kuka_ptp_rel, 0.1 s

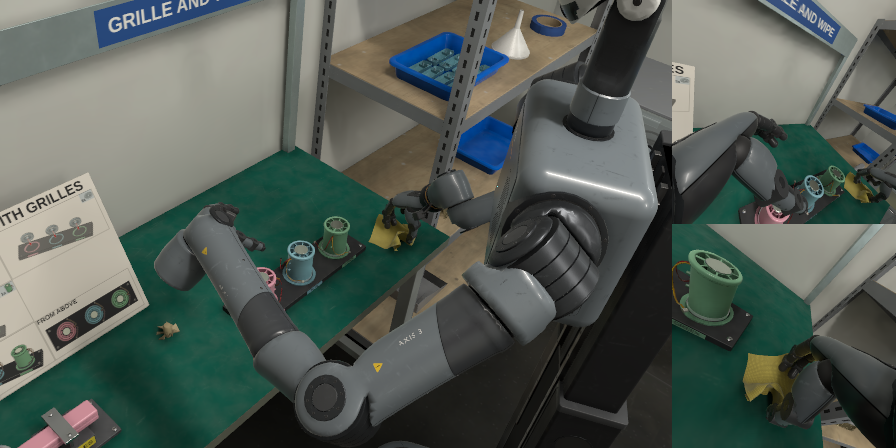R joints -44 44 -19 118 -21 -49 85, 289 -384 30, 0 -1 -100, 81 -59 0, 50, tips 17 13 124, 27 81 125, 6 80 124, -13 40 67. L joints 38 38 -41 90 104 -51 10, 552 -22 241, -50 -67 -55, -80 59 0, 83, tips 16 3 124, 28 -96 125, 6 -96 125, -13 -40 67. Torso joints 791. Camera 221 815 1042, 14 -75 -65, -96 -27 10

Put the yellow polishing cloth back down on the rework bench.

R: PTP_REL {A1 -2.01, A2 1.05, A3 1.47, A4 3.74, A5 1.25, A6 -1.62, A7 -0.90}
R: GRIP(72.8)
R: SET_thumb({thumb_x 0.0, thumb_y -5.3, thumb_z 0.0})
R: SET_index({index_x 0.5, index_y 5.4, index_z 0.0})
R: SET_middle({middle_x 0.0, middle_y 5.0, middle_z 0.0})
